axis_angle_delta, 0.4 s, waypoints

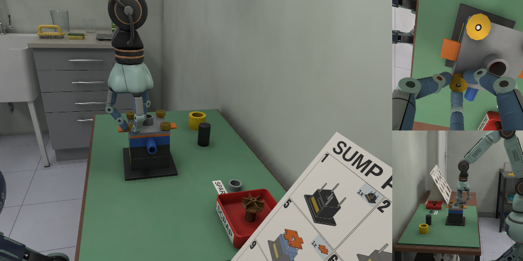R 360 0 143, 0 0 -100, 97 -25 0, 19, tips 0 -17 146, 17 7 146, -15 7 146. Base. Camera 331 -611 435, 26 86 -45, 96 -26 6

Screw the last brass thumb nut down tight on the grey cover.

position: 0.2 0.0 0.0; rotation: 0.00 0.00 -1.00 53.3; gripper: 0.4; thumb: 0.0 1.1 -0.5; index: -1.6 -0.3 -0.7; middle: 1.2 -0.6 -0.6
base: 0.0 0.0 0.0
